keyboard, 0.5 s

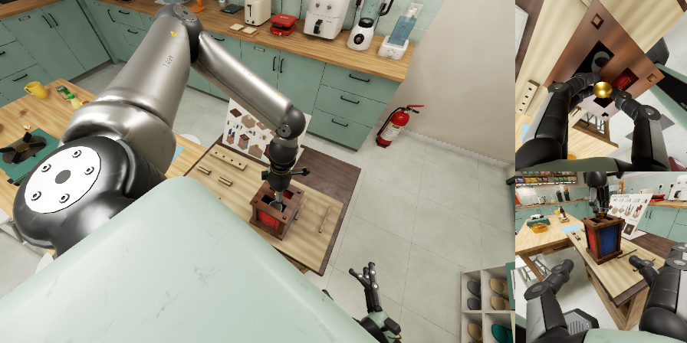R 230 640 56, -50 14 86, 87 0 50, 85, tips 0 -52 145, 23 100 131, 0 50 147, -23 100 131. L 64 627 338, 0 100 0, 7 0 -100, 20, tips 0 21 145, 23 -10 146, 0 -17 146, -23 -79 144. Base. Head 42 55. Camera 855, 0 82 57, 100 0 0

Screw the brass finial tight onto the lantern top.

R> d2 r1 s3 L> r2 z8 thumb 0 10 1 index 0 -9 1 middle 0 -9 1 ring 0 -4 -2
